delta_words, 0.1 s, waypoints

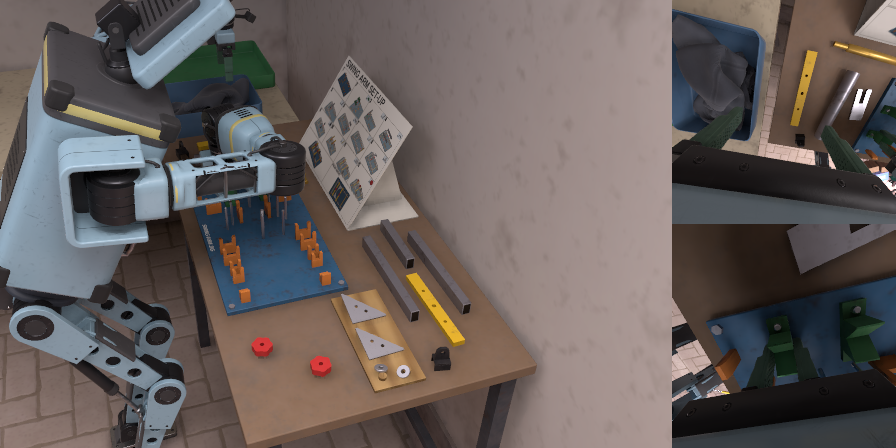R -259 1008 1485, 0 100 0, 94 0 33, 26. L -296 826 1840, -1 100 0, 31 0 -95, 110. Base. Camera 1036, 1 60 80, 100 -2 0

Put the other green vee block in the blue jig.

R up 1 cw 1 tipleft 1 open 10 L up 1 B500500500
